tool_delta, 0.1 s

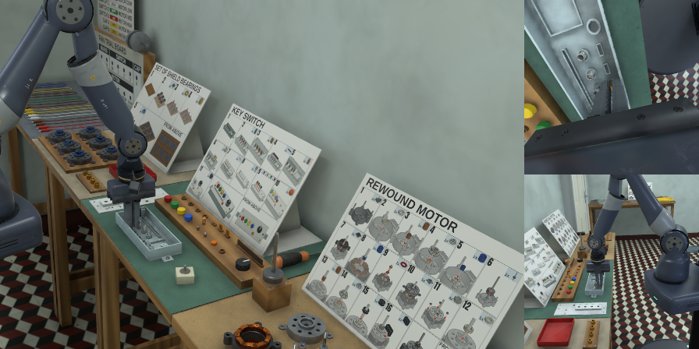R -281 720 1346, 0 100 0, -84 0 -55, 6. Base. Camera 747, 3 38 92, 100 -8 0

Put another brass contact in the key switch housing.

R500499494500500500502 B500500500
